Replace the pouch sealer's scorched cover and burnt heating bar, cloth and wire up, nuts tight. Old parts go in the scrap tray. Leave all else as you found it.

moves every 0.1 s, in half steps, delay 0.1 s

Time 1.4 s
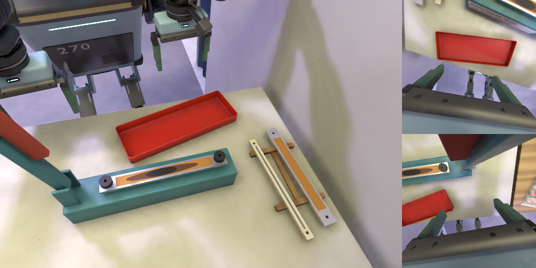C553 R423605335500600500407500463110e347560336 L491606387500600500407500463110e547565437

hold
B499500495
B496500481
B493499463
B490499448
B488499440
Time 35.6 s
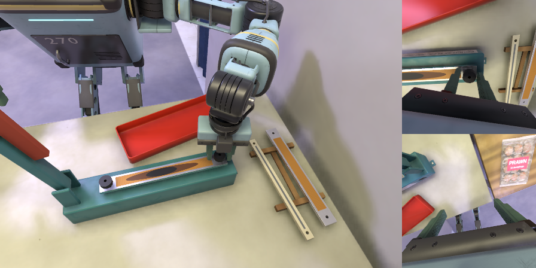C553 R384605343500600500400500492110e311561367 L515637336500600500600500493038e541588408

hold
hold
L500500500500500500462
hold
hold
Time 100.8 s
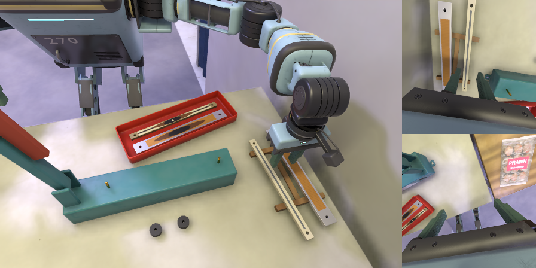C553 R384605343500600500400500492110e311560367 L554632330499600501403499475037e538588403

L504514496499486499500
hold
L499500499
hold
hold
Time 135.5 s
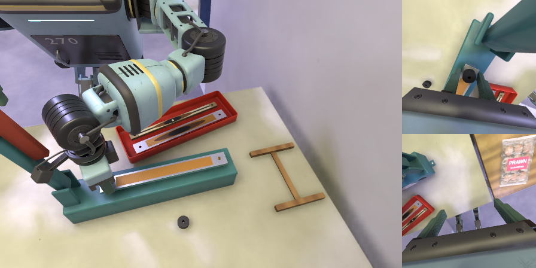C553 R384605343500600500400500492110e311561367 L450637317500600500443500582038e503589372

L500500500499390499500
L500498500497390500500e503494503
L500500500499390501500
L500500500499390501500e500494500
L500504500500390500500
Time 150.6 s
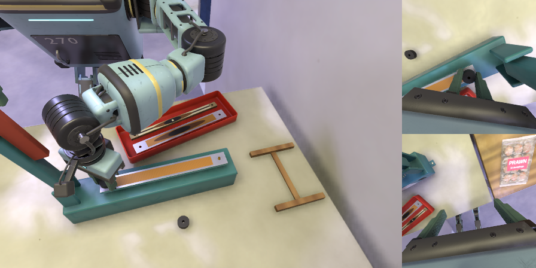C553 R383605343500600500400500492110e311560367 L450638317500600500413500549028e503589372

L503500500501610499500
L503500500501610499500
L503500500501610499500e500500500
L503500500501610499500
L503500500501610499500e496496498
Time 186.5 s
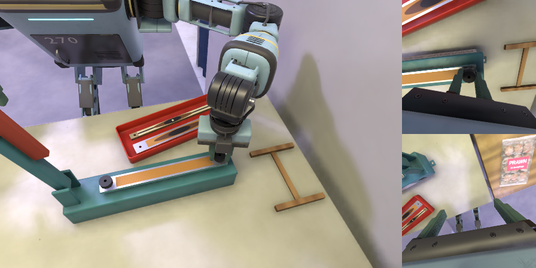C553 R384605343500600500400500492110e311560367 L516637336500600500599500488027e541591408

hold
L500500500500502500500
hold
hold
L500500500500496500511
L500500500500490500500
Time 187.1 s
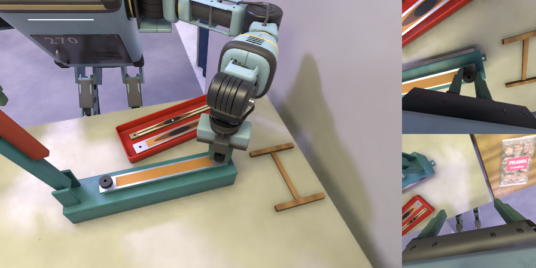C553 R384605343500600500400500492110e311560367 L516637336500600500598500479027e541591408

L500500500500474500500
L500500500499456499500
L500500500499426499500
L500500500500402500500e500496500
L500500500500392500500
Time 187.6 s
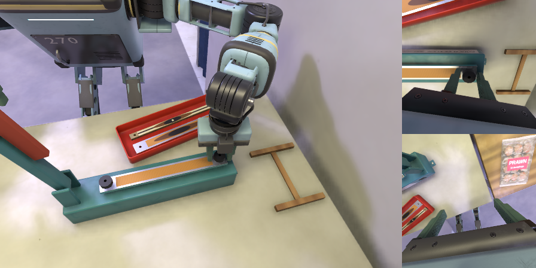C553 R384605343500600500400500492110e311560367 L516637336500600500599500515038e541591408

L500500500499390499500
L500500500499390499500e500498500
L500500500500390500500
L500500500499390501500
L500502500499390499500e500498500
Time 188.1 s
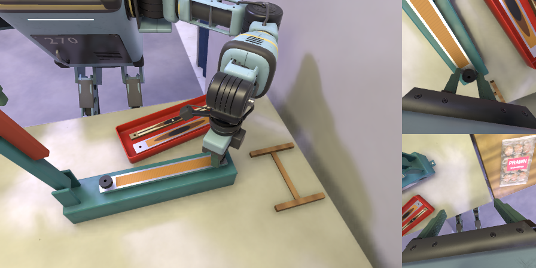C553 R384604343500600500400500492110e311560367 L516637336500600500538500593038e541590408

L500500500499390499500
L500498500500390500500
L500500500500390500500e500496500
L500500500499390499500
L500500500499390499500
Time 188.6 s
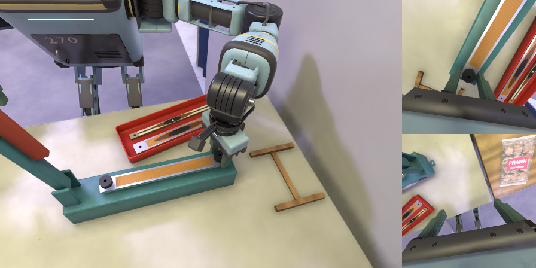C553 R384605343500600500400500492110e311560367 L516638336500600500439500580038e541590408

L500500500500390500500
L500500500499390501500e501496501
L500500500497388500500
L500500500499390499500
L500500500500390500500e500496500
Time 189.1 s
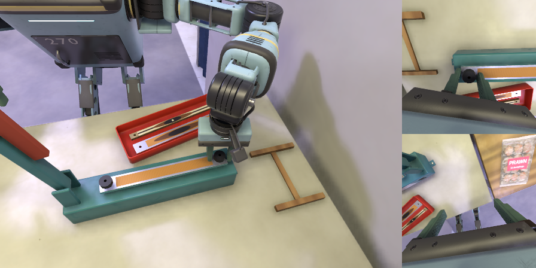C553 R384605343500600500400500492110e311561367 L516638336500600500401500488038e541590408

L500500500500390500500
L500498500500390500500
L500500500499390499500
L500502500499388499500e500496500
L500500500497390500500
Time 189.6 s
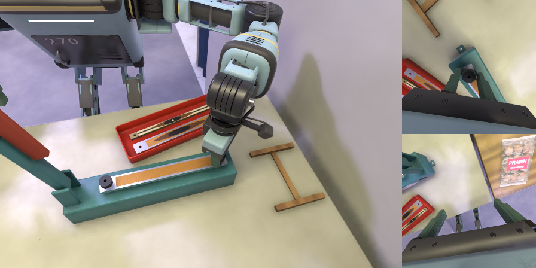C553 R384605343500600500400500492110e311561367 L516637336500600500460500408038e541590408

L500498500497390500500
L500502500500390500500e500498500
L500500500500394500500
L500500500499414499500
L500502500500440500500
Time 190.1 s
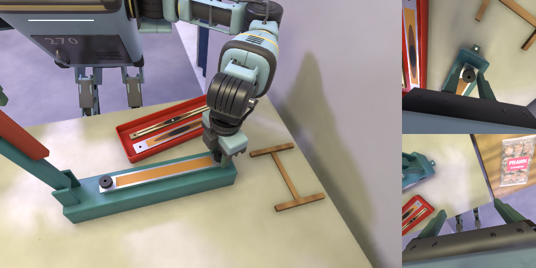C553 R384605343500600500400500492110e311560367 L516637336500600500559500419038e541589408

L500500500500470500500
hold
hold
L500500500500500500462
hold
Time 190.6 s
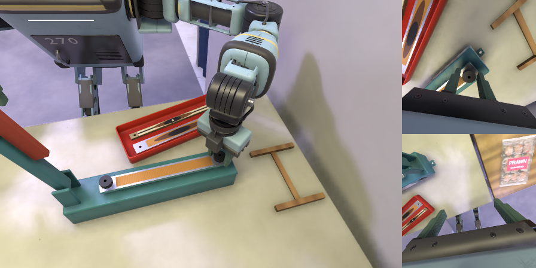C553 R384605343500600500400500492110e311560367 L516638336500600500579500438038e541590408

hold
hold
L500500500500504500500
L500500500500522500500
L500500500500546500500
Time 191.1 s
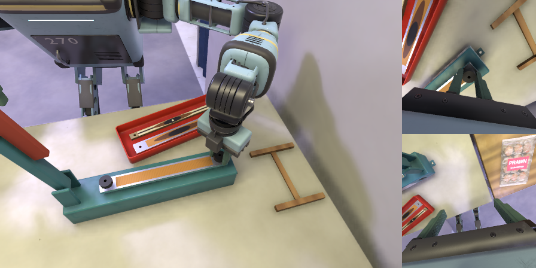C553 R384605343500600500400500492110e311560367 L516638336500600500578500438027e541590408

L500500500501576501500e500494500
L500500500501598501500
L500500500501608501500
L500500500501610501500
L500500500503610500500e500498500
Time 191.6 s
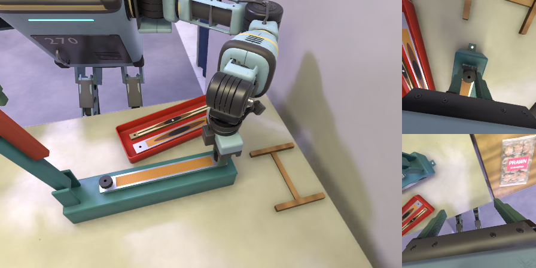C553 R384605343500600500400500492110e311560367 L516638336500600499515499401027e541590408

L500500500503610500500
L500500500503610500500
L500500500504610499500
L500500500504610499500e496496493
L500500500504610499500
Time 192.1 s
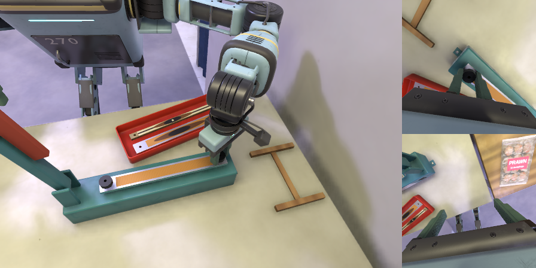C553 R384605343500600500400500492110e311561367 L516638336500600499423499437027e541591408

L500500500504612499500
L500500500503612497500
L500500500501610499500e499496496
L500500500501610499500
L500500500501612499500
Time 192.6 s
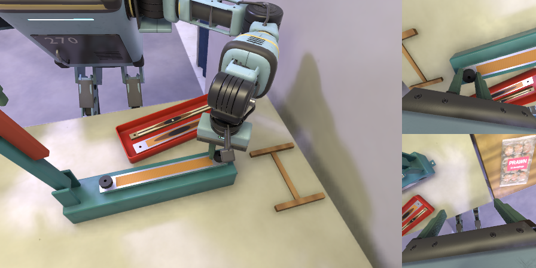C553 R384605343500600500400500492110e311561367 L516638336499600500406499535027e541590408

L500500500501610499500e499498499
L500500500501610499500
L500500500501610499500
L500500500500610500500
L500500500500610500500e501496501
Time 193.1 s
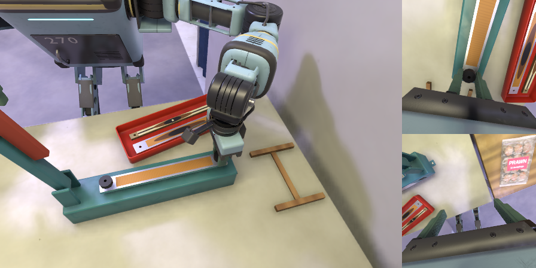C553 R384605343500600500400500492110e311560367 L516638336500600500483500599027e541591408

L500500500501610501500
L500500500503610500500
L500500500503610500500
L499500501503610500500e499496499
L500500500503612500500
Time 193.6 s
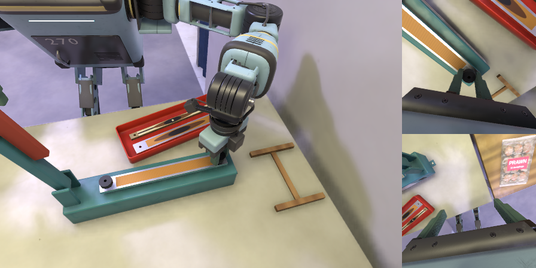C553 R384604343500600500400500492110e311561367 L516638336500600499576501565027e541591408

L500500500503608500500
L500500500501586499500
L500500500501560499500
L500500500501534499500
hold
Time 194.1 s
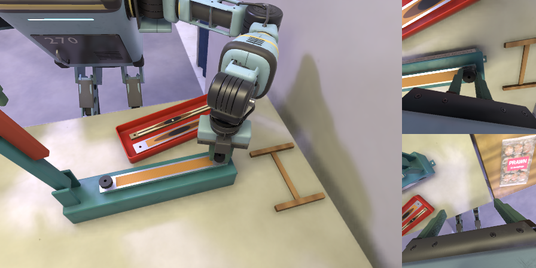C553 R384605343500600500400500492110e311560367 L516638336499600500599501484027e541591408

hold
L500500500501496499511
L500500500501490499500
L500500500500474497500e500492500
L500500500499456499500
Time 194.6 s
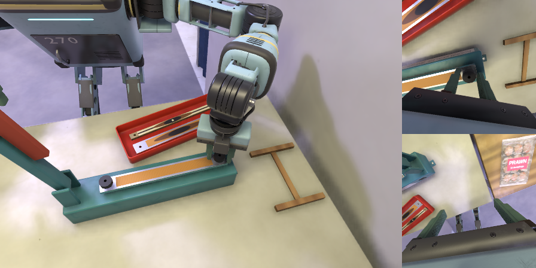C553 R384605343500600500400500492110e311560367 L516638336500600500598500482038e541592408

L500498500500426500500
L500500500500402500500
L500502500500392500500e500496500
L500500500499390499500
L500498500499390499500
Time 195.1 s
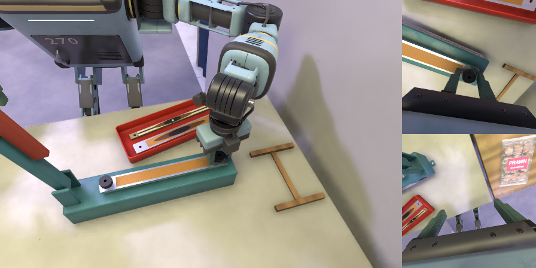C553 R384605343500600500400500492110e311561367 L516638336500600500585500553038e541591408

L499500501500390500500
L500500500500390500500e501496504
L500500500499390499500
L500500500499390499500
L500502500500390500500
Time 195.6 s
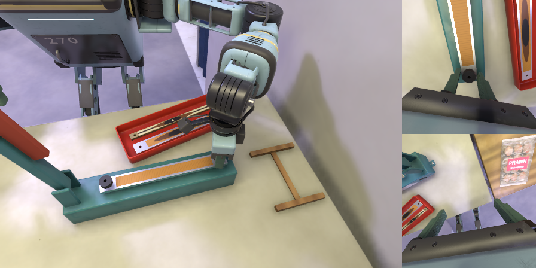C553 R384604343500600500400500492110e311560367 L516637336500600500497500600038e541590408

L500500500500390500500e500496500
L500500500499390499500
L500498500499390499500
L500500500499390501500e501496501
L500500500497390500500
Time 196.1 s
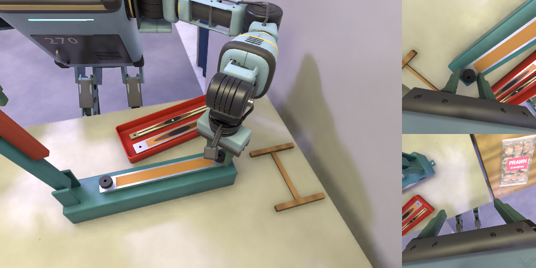C553 R384605343500600500400500492110e311560367 L516638336500600500412500548038e541591407

L501500501499388499500
L500500500500388500500
L500500500500390500500e499498499
L500500500500390500500
L500500500499390499500e500494500
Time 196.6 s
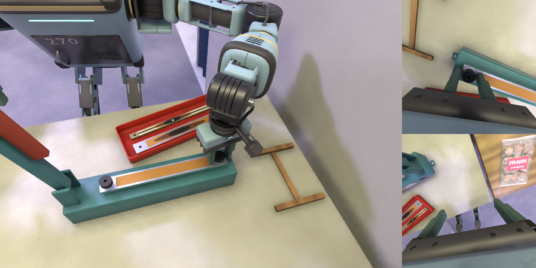C553 R384604343500600500400500492110e311560367 L516638336500600500414500449038e541590408

L500502500499390499500
L500500500497390500500
L500500500499390501500e501498501
L500500500500390500500
L500498500499390499500
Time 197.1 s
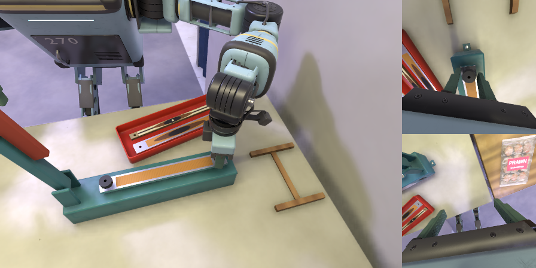C553 R384605343500600500400500492110e311561367 L516638336500600500501500400038e541590408

L500500500499394499500e500496500
L500500500500414500500
L500500500500440500500
L500502500500470500500
hold
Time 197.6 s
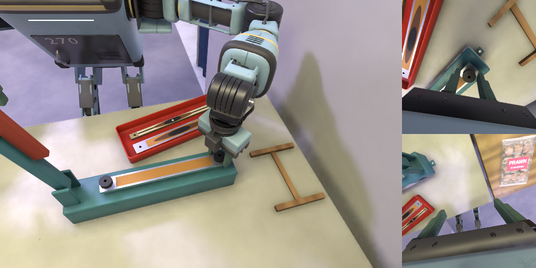C553 R384605343500600500400500492110e311560367 L516638336500600500576500435038e541589408

hold
L500500500500500500462
hold
hold
hold
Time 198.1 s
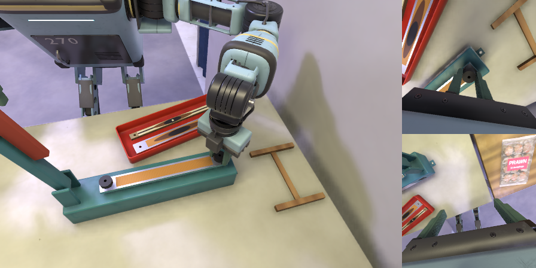C553 R384605343500600500400500492110e311561367 L516638336500600500579500438028e541589408

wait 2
L500500500500528500500
L500500500500558500500
L500500500500584500500
L500500500500602500500e500496500
L500500500501608501500
